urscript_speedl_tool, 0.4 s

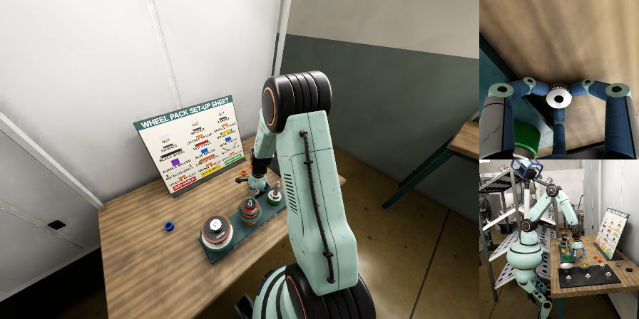R 80 685 468, -1 100 1, 37 0 93, 34, tips 0 -25 132, 21 12 132, -21 12 132. Base. Head -36 44. Camera 1536, 0 69 72, 100 0 0

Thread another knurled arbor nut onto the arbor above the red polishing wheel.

speedl(in_tool([0.000, -0.001, -0.032, 0.00, 0.00, -0.09]), a=5)
rq_move(222)
set_thumb([0.000, -0.004, 0.001])
set_index([0.002, 0.004, 0.001])
set_middle([-0.007, 0.002, 0.003])
set_base([0.000, 0.000, 0.000])
set_head([0.00, 0.00])
